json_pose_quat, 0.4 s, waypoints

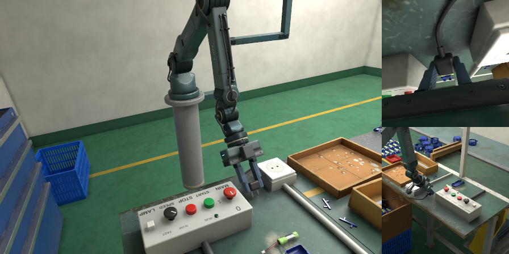R 501 22 35, 61 2 -79, -4 100 -1, 33. Camera 941 -285 490, -86 27 -44, 35 93 -9
{"arm": {"position": [0.501, 0.022, 0.035], "rotation": [0.324, -0.022, 0.946, 0.003], "gripper": 0.033}}

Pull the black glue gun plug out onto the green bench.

{"arm": {"position": [0.501, 0.022, 0.031], "gripper": 0.000}}
